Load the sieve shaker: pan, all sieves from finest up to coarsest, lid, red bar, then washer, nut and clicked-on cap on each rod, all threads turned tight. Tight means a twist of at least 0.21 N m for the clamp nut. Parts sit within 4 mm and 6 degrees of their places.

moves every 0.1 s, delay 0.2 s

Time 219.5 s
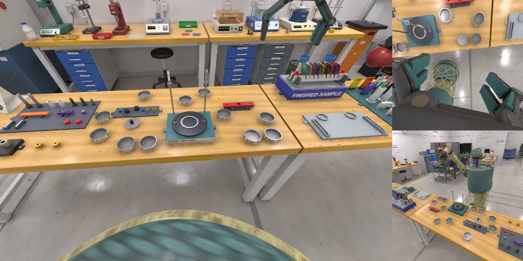C545 R561530366500600500595500469112e623472263 E518546

hold
R500498500
R500494500e500494500
R499488500e500487500
R499482500e500481500
R499478500e500479500
R500473500e499477499
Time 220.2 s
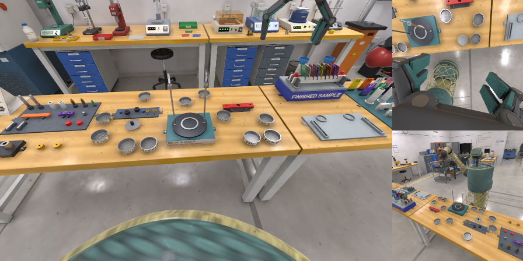C545 R561530366500600500595500469112e623471263 E518546

R500474500e499477499
R499477500e500478500
R499478500e500478500
R500478500e500478500
R500478500e500478500
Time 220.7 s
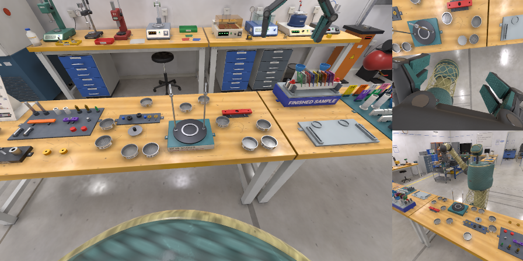C545 R561528366500600500595500469112e623471262 E518546

R499478500e500478500
R499479500e500479500
R499479500e500479500
R500480500e500479500
R500479499e500479500
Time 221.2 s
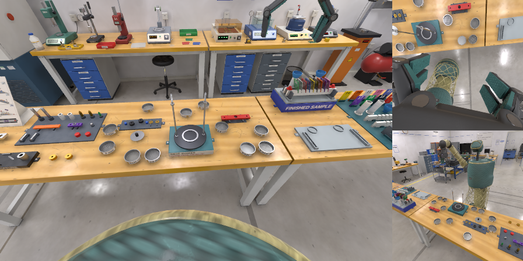C545 R561528366500600500595500469112e623471262 E518546

R499479499e500479500
R499479500e500479500
R499480500e500479500
R500482500e501480501
R500486500e502481501
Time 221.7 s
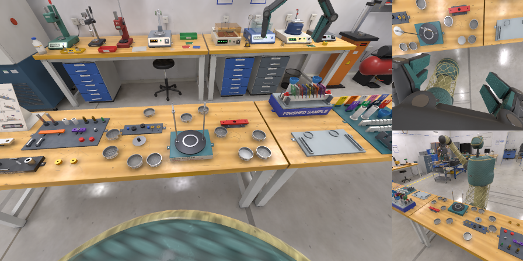C545 R561528365500600500595500469112e623471262 E518546

R500492500e501488501
hold
hold
hold
hold
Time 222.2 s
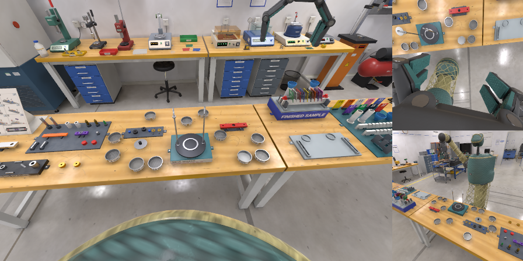C545 R562530365500600500595500469112e623472263 E518546

hold
B501500503
B503500514
B507500529
R498500503 B511500545
R497501504 B514501558
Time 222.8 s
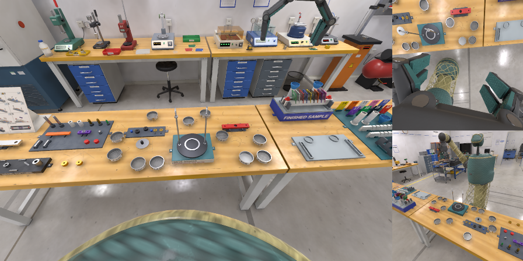C545 R562530366500600501595500469112e623472263 E518546

R497501503 B516501566
B517501569
B517501569
R499499499 B516501566
B514501556
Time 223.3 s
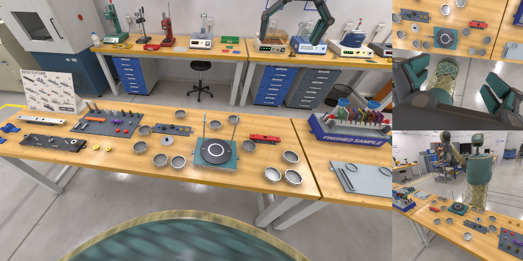C545 R561530366500600500595500469112e623471263 E518546

B512501544
R501499498 B508500528
R502499497 B503500512
R502498496
R501498497
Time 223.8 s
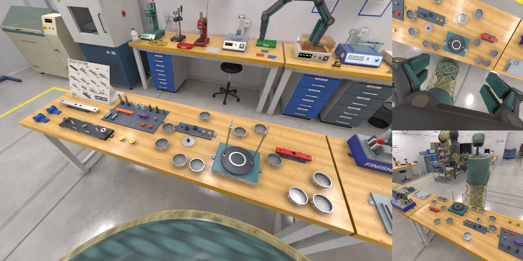C545 R561530366501600500595499469112e623471262 E518546

hold
hold
hold
hold
hold
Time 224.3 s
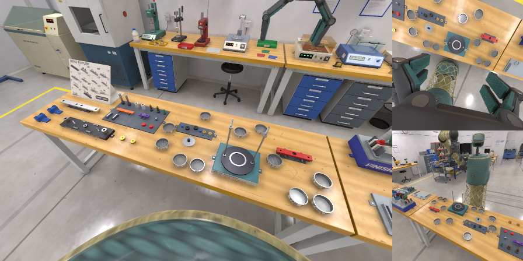C545 R562530366500600500595500469112e623471262 E518546

hold
hold
Re494495497
Re483485491
Re474479487
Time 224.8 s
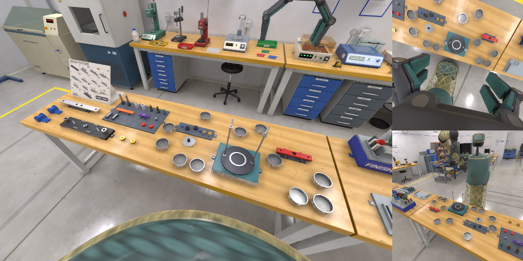C545 R561530366500600500595500469112e622471262 E518546

Re469477485
Re468479486
Re467480487
Re466481488
Re464482489
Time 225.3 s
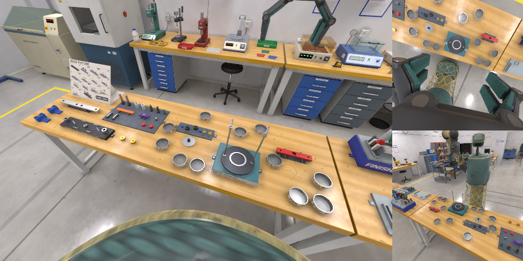C545 R561530366500600500595500469112e607460255 E518546

Re469486492
hold
hold
hold
E496500
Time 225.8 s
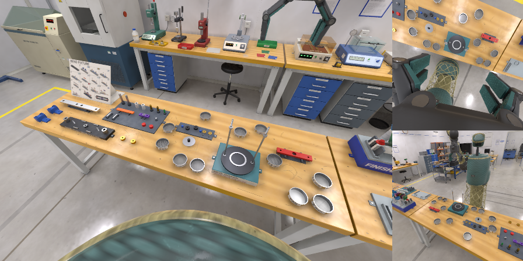C545 R562530366500600500595500469112e596454252 E518546

E476500
E445500
E414500
E396500
E397500
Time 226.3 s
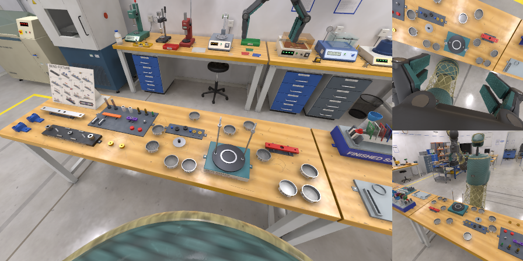C545 R536530374500600500599500487112e590454269 E508546

E419500
hold
hold
hold
hold
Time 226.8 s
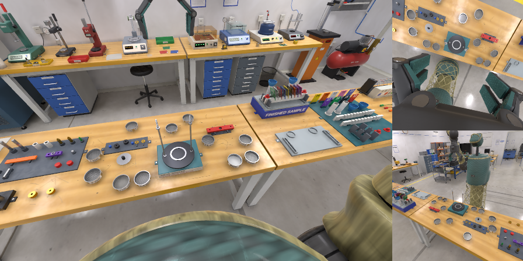C545 R479530377500600500597500526112e570454300 E485546

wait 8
R500501500
R504507500500502500500
R508516500500503500500
R515528500500506500500
R520539500500508500482
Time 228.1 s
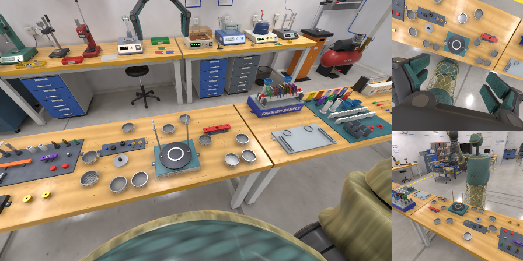C545 R480532377500600500597500525112e570454300 E485546

R523545499500509500500
R526549499500510500500e509502502
R526550500500511500500e508503504
R526550500500511500500e504503505
R526550500500510500500e502503506
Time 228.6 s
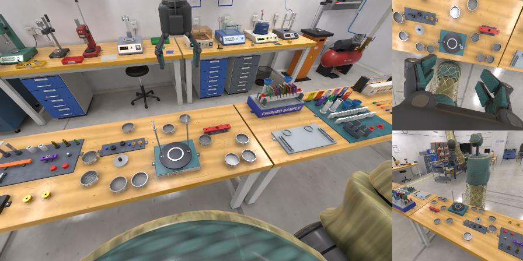C545 R491555377500600500600500509094e574455301 E485546

R526550499500510499500e500503508
R526549499500511499500e498504510
R526550500501511500500
R526550500501510500500
R526550499500510500500
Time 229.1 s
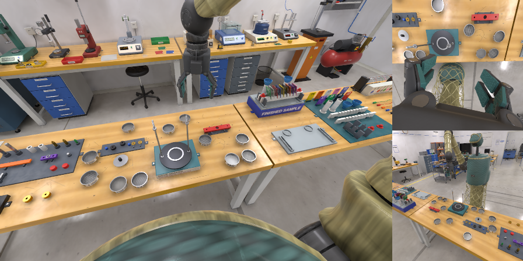C545 R505582377500600500599500489094e574457306 E485546

R525549499500510500500e491508519
R526550500500511499500e490510522
R526549500500511499500
R526550500501510500500
R525550499501510500500
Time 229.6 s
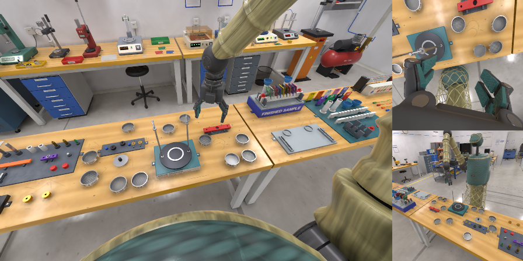C545 R519610377500600500595500470094e569463317 E485546

R526549499500510499500
R526549500500511499500e486521532
R526550500501511500500
R526550499501510500500
R526550500500510500500
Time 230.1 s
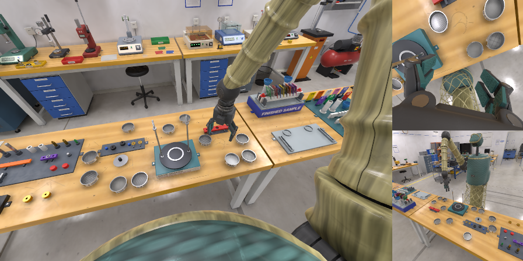C545 R533637377500600500587500452094e562473334 E485546

R525549500500510499500
R525549500500510499500
R521546499501509500500
R517541499501507500500
R510531500501504500500
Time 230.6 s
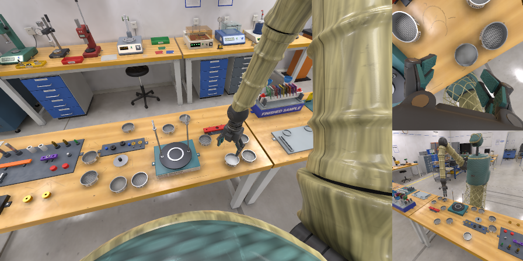C545 R547664377500600499577500436094e558492352 E485546

R504519500
R501509499
R500502499500500499500
hold
hold
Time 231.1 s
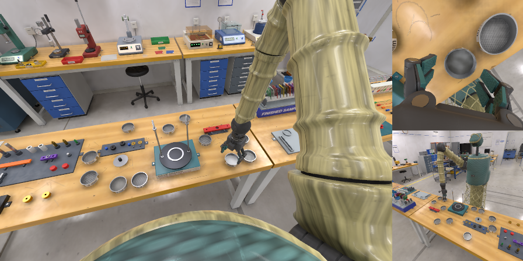C545 R551676377500600500573500432094e556500359 E485546

R503506500
R505512501
R505517501
R503518501
R501517500
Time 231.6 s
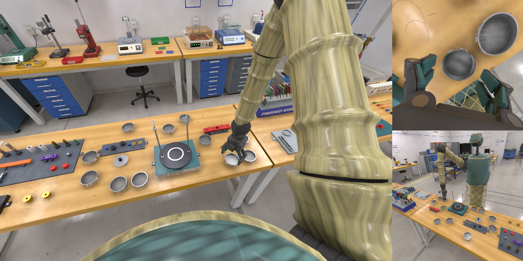C545 R552680377500600500573500432094e555504361 E485546

R500514500
R500508500
hold
hold
R500499499500500500474
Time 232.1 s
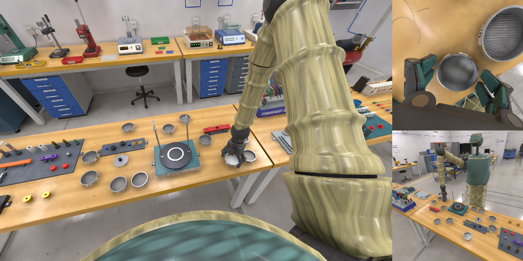C545 R553687377500600500573500432094e554510365 E485546

hold
R500500500
hold
hold
hold
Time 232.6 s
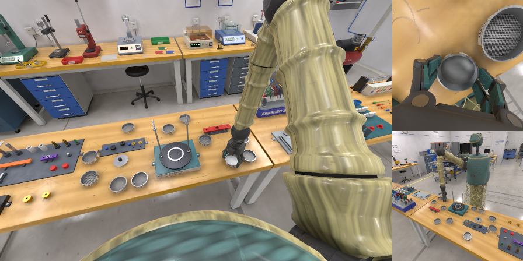C545 R553687377500600500573500432079e554510365 E485546

R499494500
R498485500
R496472500
R493460500
R487453500e509460471
R482450500e508459468
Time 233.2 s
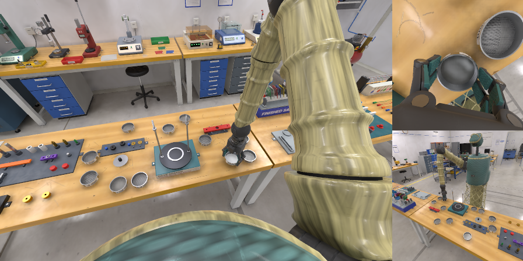C545 R552678377500600500573500432079e556500358 E485546

R478451500e503461467
R474452501e500464467
R472452501e500467467
R472452501e501469467
R473453501
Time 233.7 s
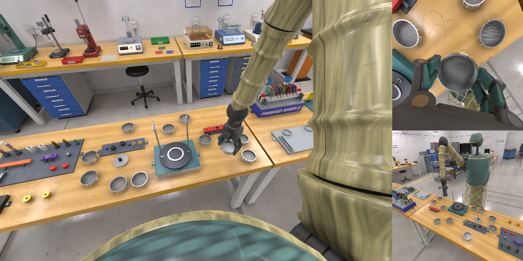C545 R541652378501600500573500432079e556479340 E485546

R472452501
R472452502
R472452501
R472454501e504481471
R471455501
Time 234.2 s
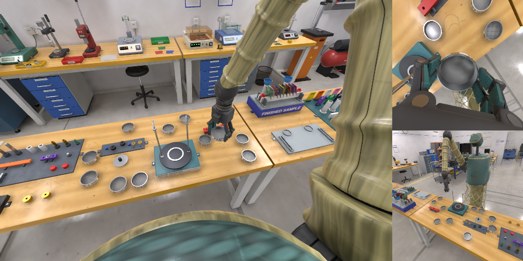C545 R526626378501600500573500432079e556464322 E485546

R468456502
R464459501
R459465501
R455471502e485496491
R452479503
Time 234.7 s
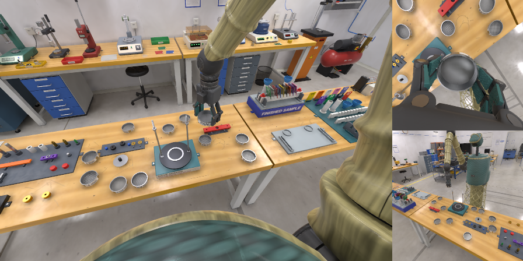C545 R509603379501600500573500432079e551457309 E485546

R450487502
R449499501
R451510501500500501500
R461525501e470514519
R474537502e473518523
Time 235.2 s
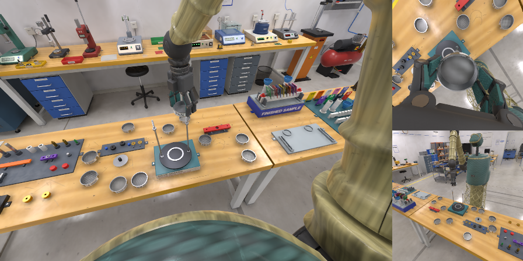C545 R483596380501600500573499432079e535459310 E485546

R486548501e475521526
R495553500e477523528
R499555500e479524528
R501556500e478527528
R502556499e477529527
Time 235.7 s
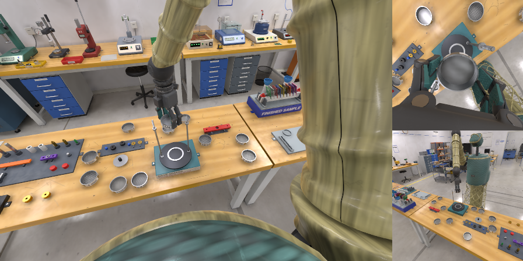C545 R473618380500600499573499432079e522470324 E485546

R502554499e478530526
R501555499e477533526
R500554499e477534525
R501549500e479533522
R501543500e482530519
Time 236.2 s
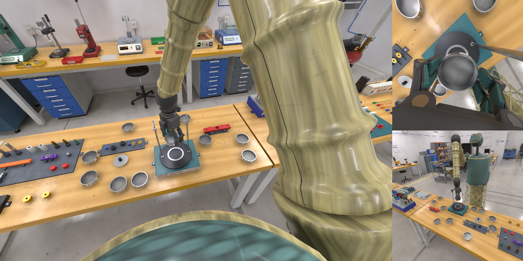C545 R473648380500600499573500432079e510488339 E485546

R500531499e488522513
R500519499e492514507
R500508499e496506503
hold
hold
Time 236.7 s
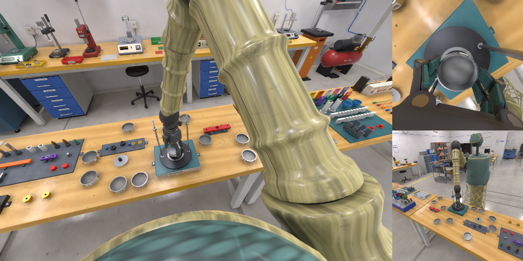C545 R473666380500600500573500432079e504498345 E485546

hold
R500505501
R500511502
R499514502
R499512502
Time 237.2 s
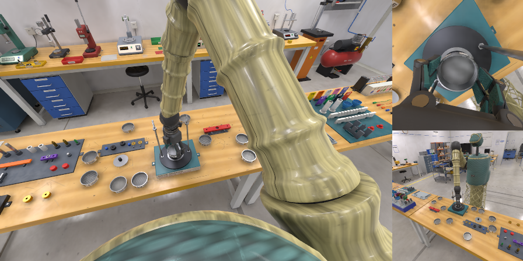C545 R473669381500600500573500432079e503500347 E485546

R500509501
R500508499500500500514
R500505499
hold
hold
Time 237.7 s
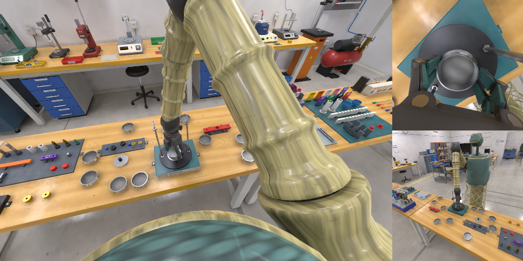C545 R472674381500600500573500432094e501504349 E485546

hold
hold
R500493500
R500484500
R500471500
R500460500
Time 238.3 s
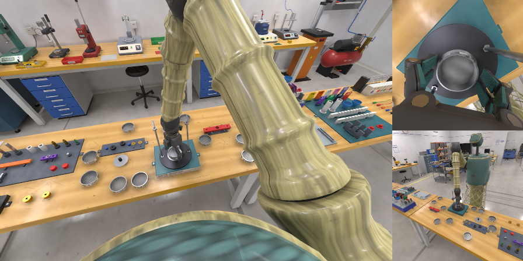C545 R473672381500600500573500432094e502502347 E485546

R499451501e520465480
R500447500e523463477
R500445500e524464475
R500445500e523466475
R500445500e523468474
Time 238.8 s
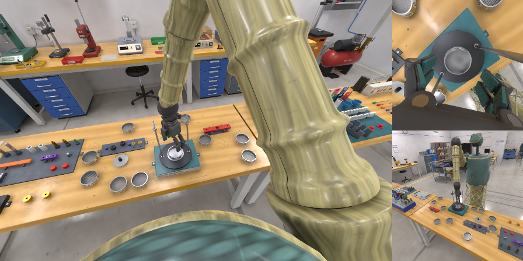C545 R473648381500600500573500432094e512484336 E485546

R499445500e523470474
R499446500e523473474
R500446502e523476475
R501450507e521481480
R501456514e518487487
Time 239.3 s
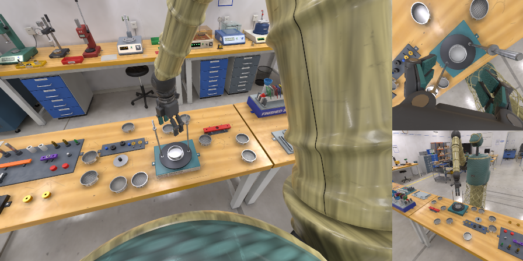C545 R473618381500600500573500432093e524468321 E485546

R502472526e513498502
R503487537e507508515
R503507544e501518528
R503522546e497525535
R504533544e494530538
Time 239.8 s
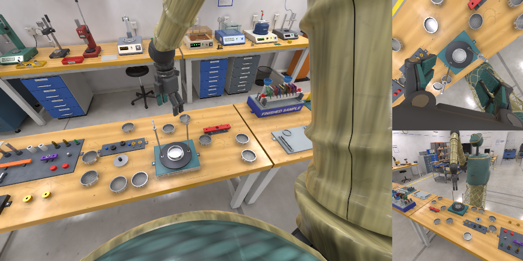C545 R474602394500600500573500432094e530468324 E485546

R504538541e493532537
R503540539e492534535
R503541539e493536534
R503541538e494537533
R504541538e495539532
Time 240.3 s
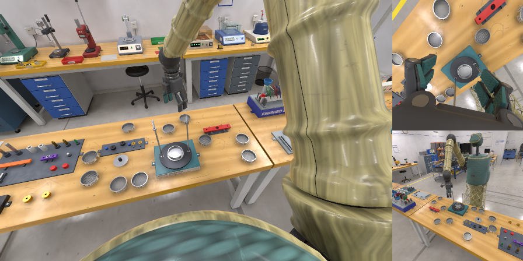C545 R476620416500600499573499432094e527486344 E485546

R504540539e496541530
R503540539e496543529
R503541538e496544528
R503541538e496546526
R503541538e497549525
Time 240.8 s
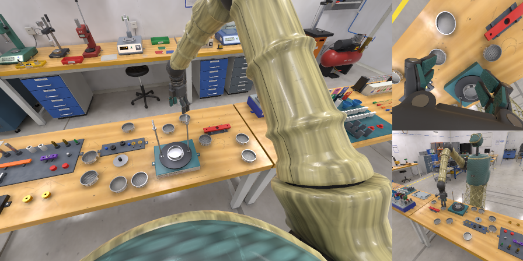C545 R478641437500600499573499432093e525509361 E485546

R503541538
R503541538
R503541537
R502540532
R502536525
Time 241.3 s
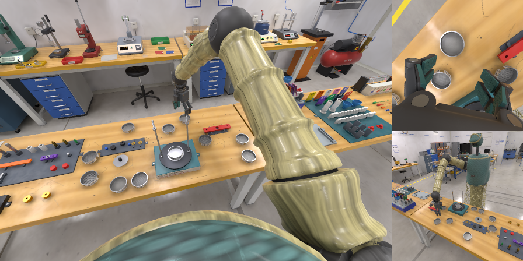C545 R480662458500600499573499432094e524537373 E485546

R501528515
R500519507
R499509502
R499503500
R499501499501500500500
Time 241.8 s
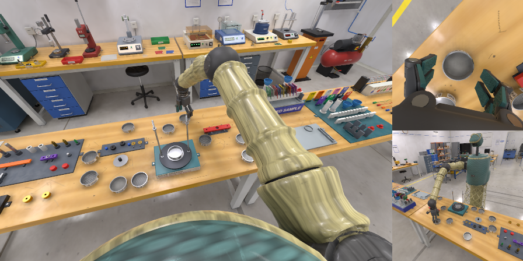C545 R481677467500600499573499432094e522554376 E485546

hold
hold
R501505499
R501511498
R501516497
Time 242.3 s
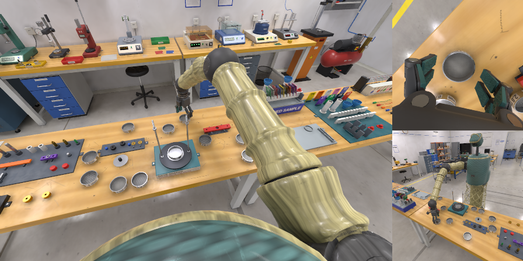C545 R481677467500600500573500432094e522554376 E485546

R501516498
R500515499
R500512500
R500507500
hold
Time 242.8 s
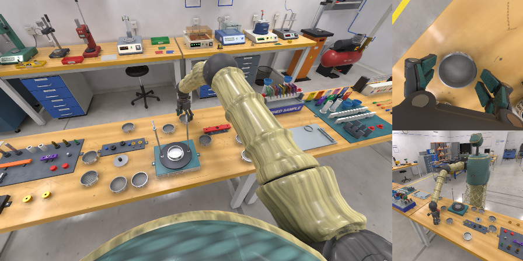C545 R481685467500600500573500432094e521560377 E485546

hold
R499499500500500500474
hold
hold
hold
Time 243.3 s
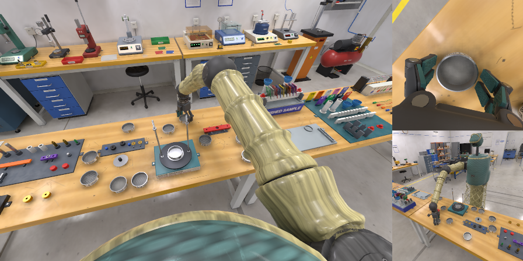C545 R481686467500600500573500432081e521560377 E485546

hold
hold
R500493499
R500484498
R500470495e507471497
R499461489
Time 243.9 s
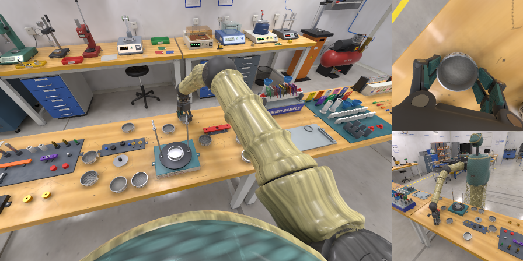C545 R481685466500600500573500432080e521557376 E485546

R498454481
R497453473
R496454466
R496457462
R496459460e503448478
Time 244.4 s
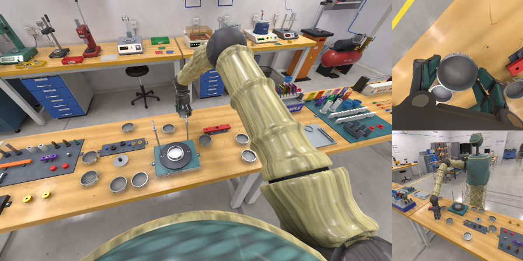C545 R480663457500600501573501432080e524530370 E485546

R496459459e505450476
R496459459e504452474
R496459460e503454473
R495459460e503456471
R495459460e504458469
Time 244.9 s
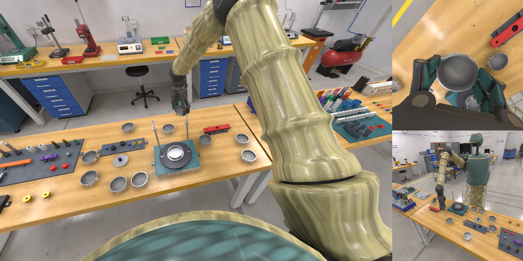C545 R478641436500600501573501432080e525502357 E485546

R496459459e505460468
R496459460e505461467
R496459460e505463465
R495460460e506466464
R495462458e507468463
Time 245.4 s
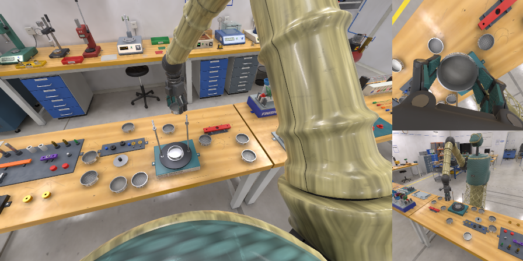C545 R476620415500600501573501432080e527481339 E485546

R495467455e506470463
R495478453e503474466
R495492453e498481472
R496512462e493492486
R496530473e487503501
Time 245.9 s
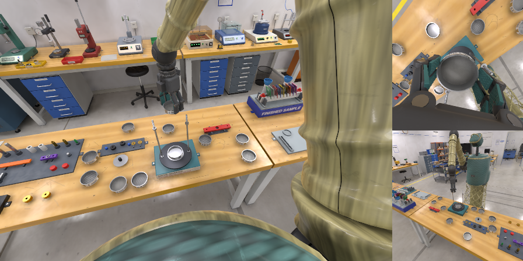C545 R474604391500600501573501432080e529466320 E485546

R498545487e482515515
R499553496e480523524
R500556499e479527528
R500556499e477529528
R500555499e476531527
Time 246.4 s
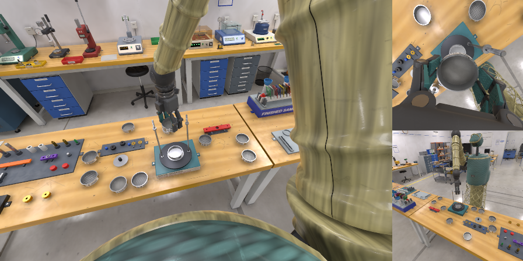C545 R473624381500600499573499432080e519474328 E485546

R500554500e476533526
R500551500e478532523
R500544500e482530520
R500532499e487522514
R500520499
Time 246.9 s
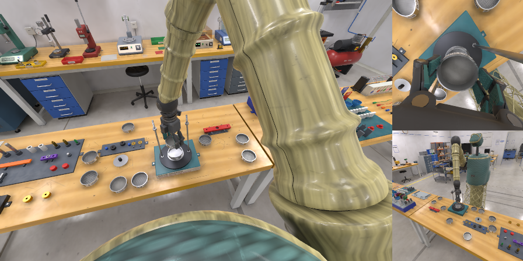C545 R473654381500600499573499432080e508491341 E485546

R500509499
hold
hold
hold
hold
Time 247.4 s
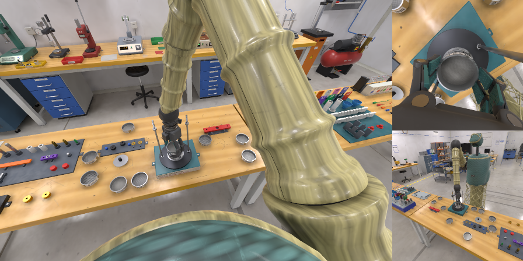C545 R472662381500600500573500432080e505495344 E485546

R500505500
R500511500
R500513500
R500511501
R500509500
R500508499500500500514
